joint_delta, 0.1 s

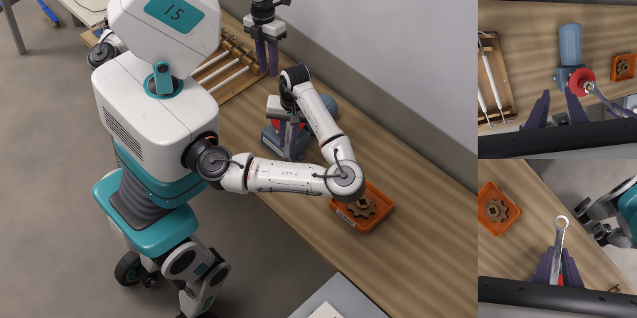R joints 112 59 -88 130 -68 99 33, 322 -220 183, 1 -1 -100, -64 76 -1, 19. L joints 113 20 -92 87 120 -83 71, 445 -7 230, -5 -27 -96, 8 -96 27, 34. Torso joints 358. Base. Camera -497 -899 1495, 41 44 -80, 75 -66 2

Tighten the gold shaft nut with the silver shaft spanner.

R529455481524533465703481 L500503500505499502501500 T501 B500500500
